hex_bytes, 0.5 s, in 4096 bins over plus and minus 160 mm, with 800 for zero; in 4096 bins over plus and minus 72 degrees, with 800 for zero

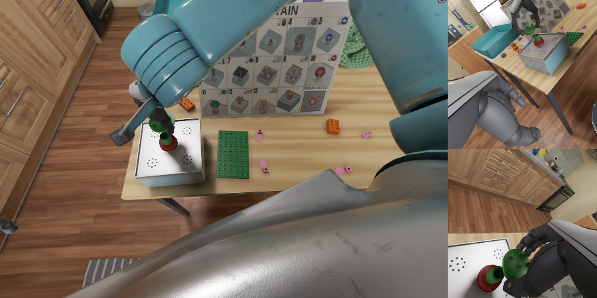R -142 321 236, 0 100 2, -68 -2 74, 51, tips 14 13 124, 24 78 125, 6 80 125. L -378 327 -13, 18 98 -7, -29 -2 -96, 28, tips 15 -17 124, 15 -77 126, 7 -43 74. Base. Camera 489, 0 89 46, 100 0 0

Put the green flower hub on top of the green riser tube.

8117F781E8037FD7FA9EA800800800800800800800800800800800800800800800B53800800800800800800800800800800800800
